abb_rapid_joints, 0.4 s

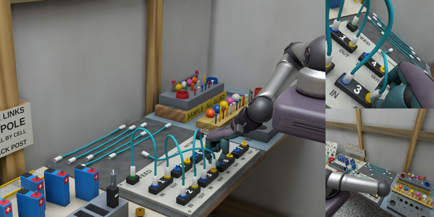R joints 62 103 42 139 1 -74 -81, 344 61 70, 7 1 -100, 99 8 7, 3, tips 16 34 124, 16 58 126, 7 45 63, -10 43 56, -22 42 51. Torso joints 887. Base. Camera -197 1218 714, 51 -79 -35, -83 -55 3
MoveAbsJ [61.6,103.1,42.5,139.1,0.6,-74.2,-81.2], vmax, fine, tool0;
g_MoveTo 2.7;
Set_thumb [16.1,34.0,124.3];
Set_index [15.6,58.5,126.1];
Set_middle [6.9,45.0,63.1];
Set_ring [-9.8,43.0,56.2];
Set_little [-21.7,41.7,51.0];
Set_torso [887.1];
Set_base [0.0,0.0,0.0];

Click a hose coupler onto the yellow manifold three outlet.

MoveAbsJ [61.6,105.1,40.3,136.7,-1.8,-73.4,-80.9], vmax, fine, tool0;
g_MoveTo 0.0;
Set_thumb [20.1,70.9,106.3];
Set_index [23.6,21.1,104.6];
Set_middle [6.9,45.0,62.5];
Set_ring [-9.9,43.1,56.6];
Set_little [-21.1,41.7,51.6];
Set_base [0.1,0.0,0.0];
